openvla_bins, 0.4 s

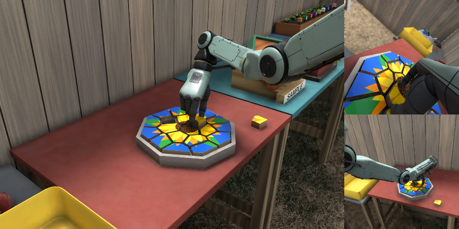R 85 14 1124, 0 88 47, -51 40 -76, 31, tips 19 21 149, 20 89 150, 8 54 76, -14 52 67. Base. Camera 606, 0 -88 -47

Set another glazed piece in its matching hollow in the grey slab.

128 129 129 128 128 128 72 127 112 130 127 143 131 128 128 128 128 128 128 128 128 128
